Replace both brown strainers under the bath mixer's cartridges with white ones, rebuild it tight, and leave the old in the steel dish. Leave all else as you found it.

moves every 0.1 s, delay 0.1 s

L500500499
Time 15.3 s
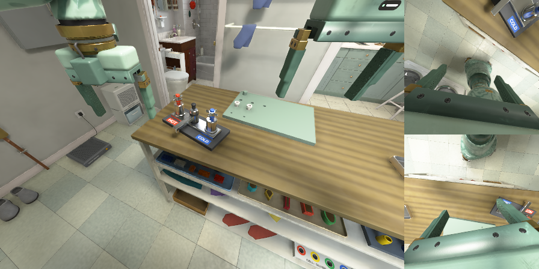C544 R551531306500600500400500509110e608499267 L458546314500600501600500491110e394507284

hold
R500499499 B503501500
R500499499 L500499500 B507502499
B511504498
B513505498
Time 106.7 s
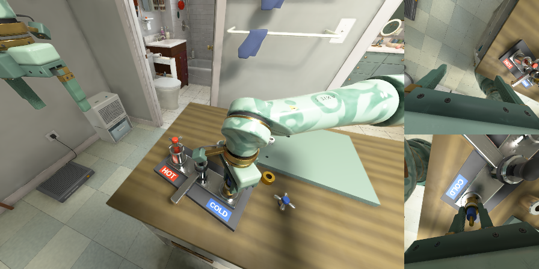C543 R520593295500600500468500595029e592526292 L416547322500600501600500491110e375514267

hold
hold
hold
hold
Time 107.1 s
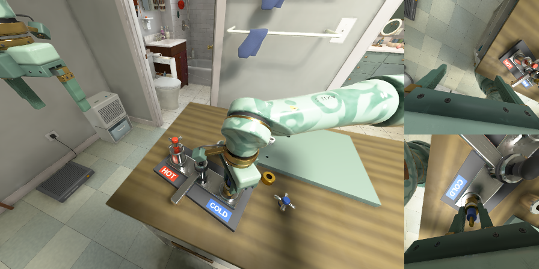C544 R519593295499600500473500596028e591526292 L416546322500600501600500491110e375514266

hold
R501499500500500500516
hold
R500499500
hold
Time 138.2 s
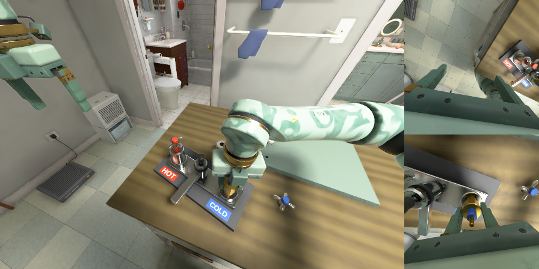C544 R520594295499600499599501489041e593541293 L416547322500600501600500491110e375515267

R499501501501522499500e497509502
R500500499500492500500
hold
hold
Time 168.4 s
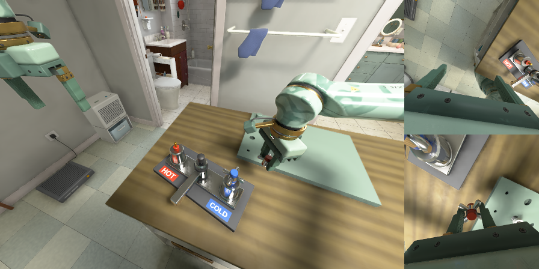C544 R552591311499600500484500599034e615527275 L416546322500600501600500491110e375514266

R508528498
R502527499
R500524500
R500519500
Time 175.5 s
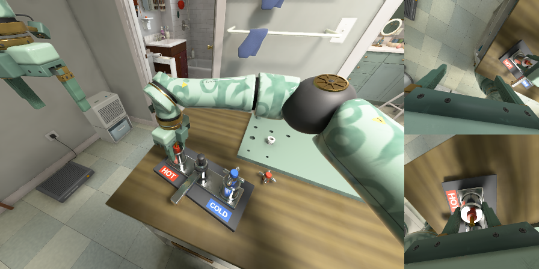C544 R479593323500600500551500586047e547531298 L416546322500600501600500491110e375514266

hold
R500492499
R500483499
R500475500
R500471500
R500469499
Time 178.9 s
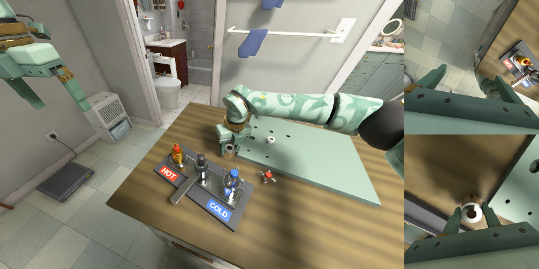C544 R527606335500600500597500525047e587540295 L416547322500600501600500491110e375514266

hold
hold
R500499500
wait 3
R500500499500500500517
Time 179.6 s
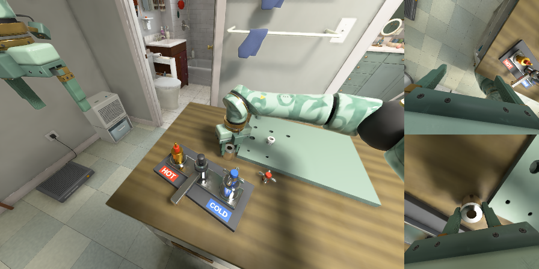C544 R527606335500600500597500525047e587540295 L416547322500600501600500491110e375514266

hold
hold
hold
R500499500
R500495500
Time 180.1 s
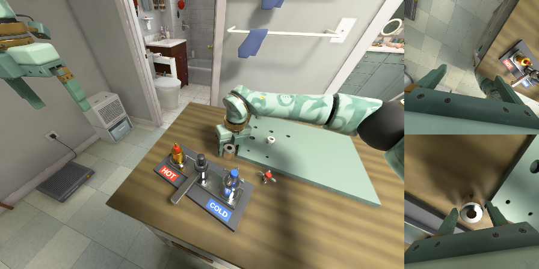C544 R527606335500600500597500525064e587540295 L416547322500600501600500491110e375514266

R500489499
R500482499
R500478499
R496474499500502500500
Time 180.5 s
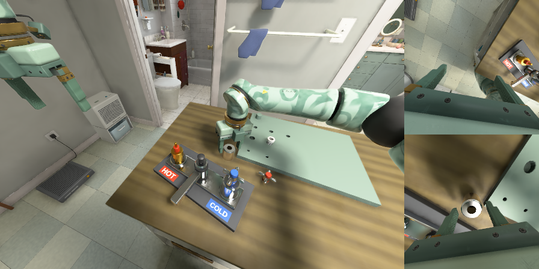C544 R527601335500600500597500525064e587538295 L416547322500600501600500491110e375514266

R491472497500505500492
R481471495500510500500
R472471492500514500500
R463472490500516500500
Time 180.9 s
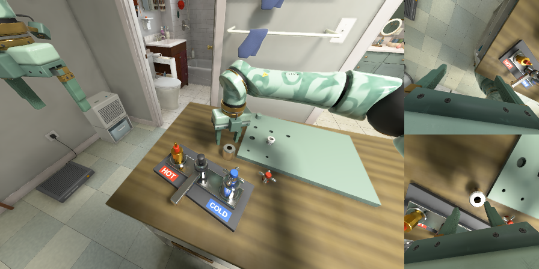C544 R521589334500600500599500515056e584531295 L416547322500600501600500491110e375514266

R458474489500516500500
R457477489500516500500
R457481489500516500500
R456487489500516500500
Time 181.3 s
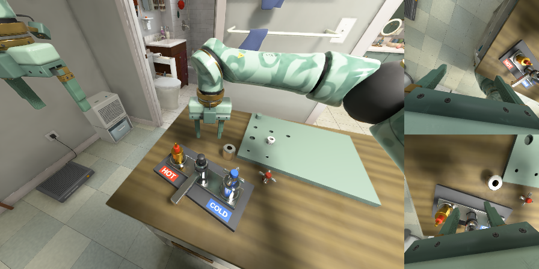C544 R504579329500600500600500491056e571526297 L416547322500600501600500491110e375514266

R456493489500516500500
R459498489501516500500
R464502490501516500500
R473504493501513500500
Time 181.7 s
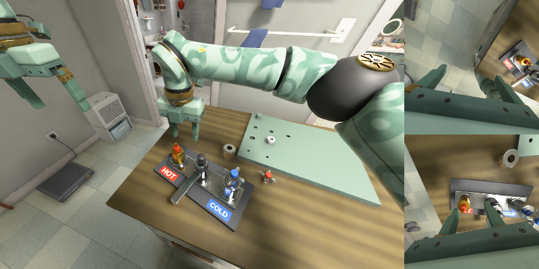C544 R485576325500600500595500468056e554525297 L416547322500600501600500491110e375514266

R483504496500509501500
R492503497500504501500
hold
hold
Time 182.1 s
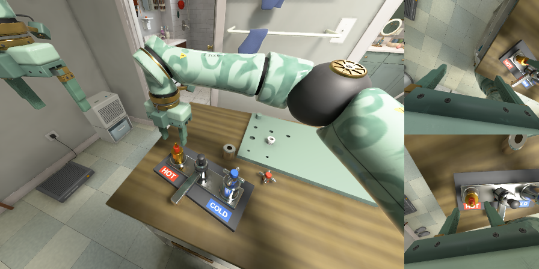C544 R479578323500600500590500457056e547526297 L416547322500600501600500491110e375514266

hold
R501503501
R502509501
R502517501
R501524500
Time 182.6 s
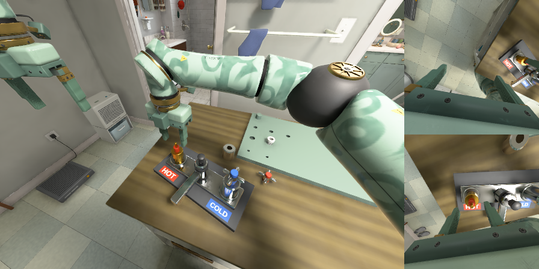C544 R479580324500600500590500457056e547527297 L416547322500600501600500491110e375514266

R500530499
R500531500
R500521500
R500509499
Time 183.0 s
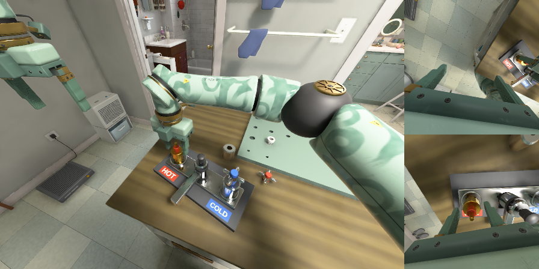C544 R479592324500600500590500457056e548535298 L416547322500600501600500491110e375514266

R500502499
hold
hold
R500500500500500500460
R500499499500500500460
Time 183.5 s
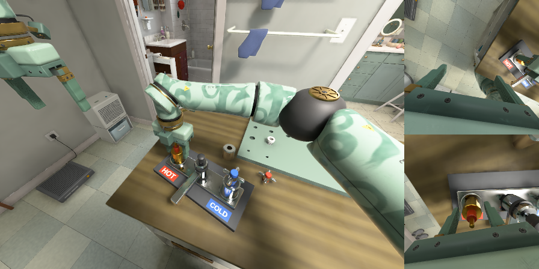C544 R479594324500600500590500457056e548536299 L416547322500600501600500491110e375514266

R500499499500500500460
R500499499500500500490
R500499499500500500490
R500499499500500500490
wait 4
R500499499500479500500
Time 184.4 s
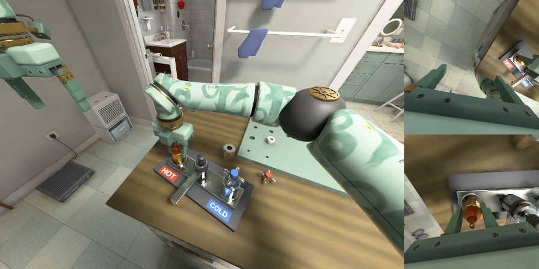C544 R479594324500600500590500457040e548536298 L416547322500600501600500491110e375514266

R500499499500457500500
R501499499500448500500e500495500
R501499499500448499500
R501499499500447499500
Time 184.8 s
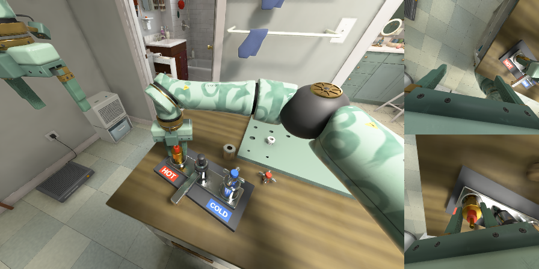C544 R479594324500600500599500514040e548535298 L416547322500600501600500491110e376514266

R502499499500447499500
R502499500500447499500
R502499500499447499500
R502499500500448499500
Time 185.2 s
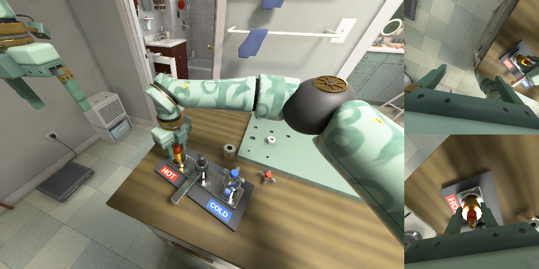C544 R479594324499600500560500580040e548532298 L416547322500600501600500491110e376514266

R503499500500448499500
R503499501500447499500
R503499501500447499500
R503499501500447499500
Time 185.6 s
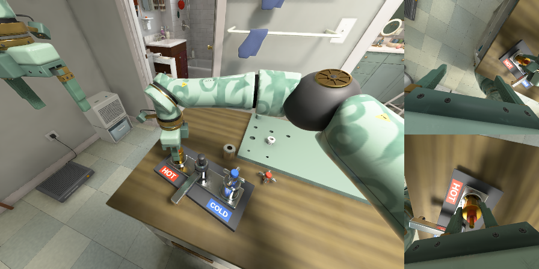C544 R479594323500600500487500599040e547529298 L416547322500600501600500491110e376514266

R503499502500447499500
R503499502500448499500
R502499502500448500500
R502499502500447500500
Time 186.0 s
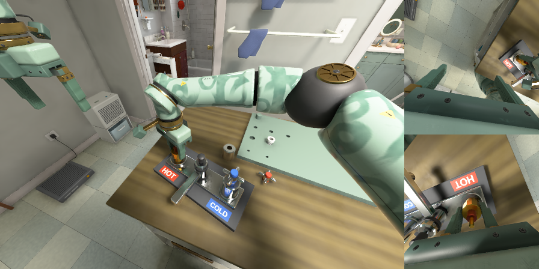C543 R479594323500600500422500562040e546527297 L416547322500600501600500491110e376514267

R502499502500447499500
R502499502500447499500
R502499502500451499510
R502499502500469499500
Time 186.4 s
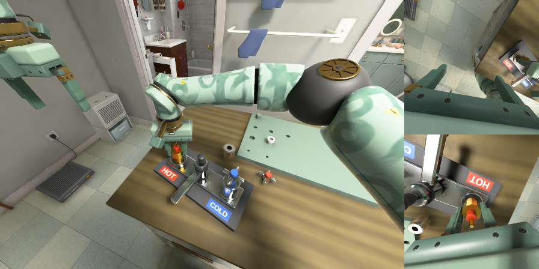C543 R479594323499600500401499490039e546526297 L416546322500600501600500491110e375514267

hold
hold
R500499499500504500500
R500499499500523500500e501504501
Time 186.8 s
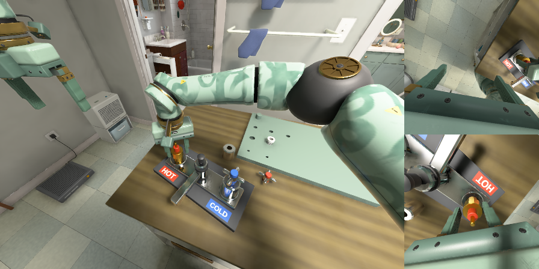C544 R479594324500600500404500472049e546525296 L416547322500600501600500491110e375514266

R500500500501544500500
R500500500501554500500
R500499499501556500500
R500499499500557501500
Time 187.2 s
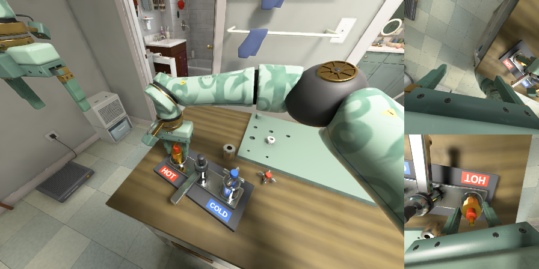C544 R479594324500600500406500534049e546526297 L416547322500600501600500491110e375514266

R501500499500557501500
R501500500501556500500e502508502
R500500500501556500500
R500500500501557500500
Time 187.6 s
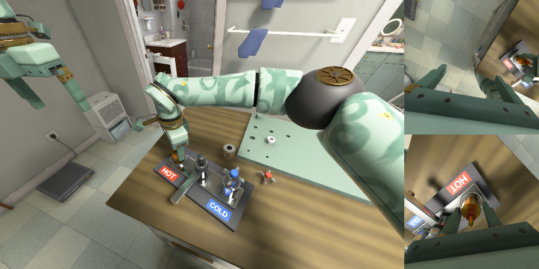C544 R479594324500600500461500592049e546528297 L416546322500600501600500491110e375514266

R500499499501557500500
R500499499500557500500
R500499499501556501500
R500500500501556501500
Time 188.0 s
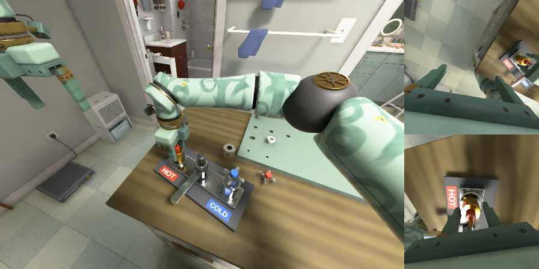C544 R479594324500600500542500591049e547530298 L416546322500600501600500491110e375514266

R500500499501557500500
R500500499500557500500
R500499499501556500500
R500499500501556500500e501510501
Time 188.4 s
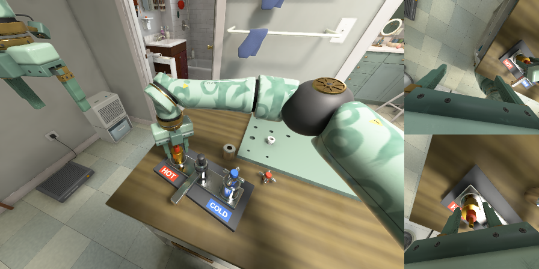C544 R479594324500600500595500530049e547533298 L416546322500600501600500491110e375514266

R500499499501556500500
R500500499500557500500
R500500499500557501500
R500500499501556501500
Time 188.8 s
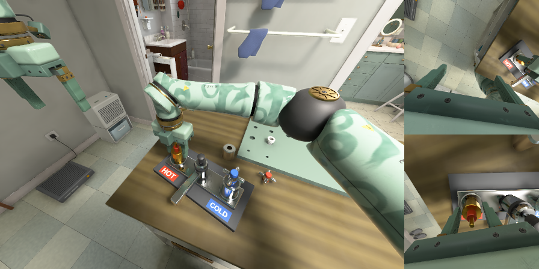C544 R479594324500600500587500450049e547536298 L416546322500600501600500491110e375514266

R501500500501556500500
R500500499500556500500
R499499499500556500500
R499499499501556500500
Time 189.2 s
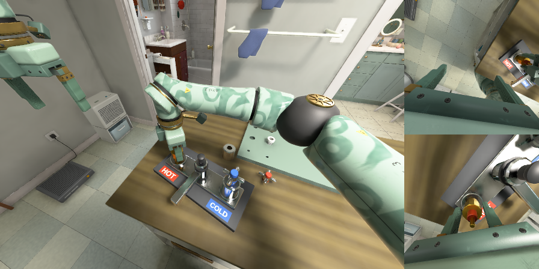C544 R479594324500600500522500402049e548540299 L416546322500600501600500491110e375514266

R500500500501553500500e500512499
R500500499500534500500
R501500499500513500500
hold
